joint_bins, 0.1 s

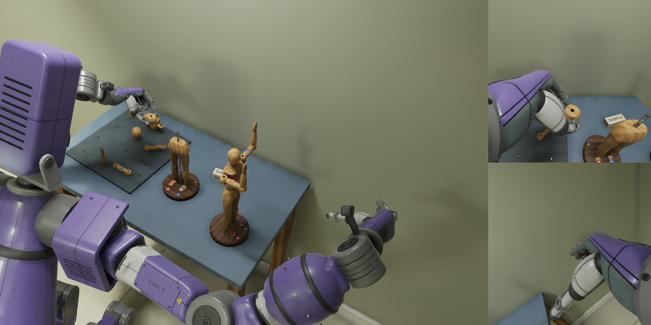R joints 130 111 -48 62 109 -80 29, 311 -695 359, 67 47 -57, 57 -82 0, 96, tips 15 -12 123, 21 106 124, 4 106 125, -13 107 122. L joints 132 36 -80 111 68 -57 93, 564 -54 217, -4 -64 -77, -100 5 1, 16, tips 15 -25 124, 15 -67 125, 7 -45 63, -10 -44 55. Torso joints 229. Base. Camera -340 -616 1094, 68 19 -71, 33 -94 6

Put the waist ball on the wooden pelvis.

128 128 128 129 128 128 128 255 128 128 128 128 128 128 128 128 128 128 128 128 133 120 131 130 127 120 140 2 128 128 128 128 128 128 128 128 128 128 128 128 128 128 128 128
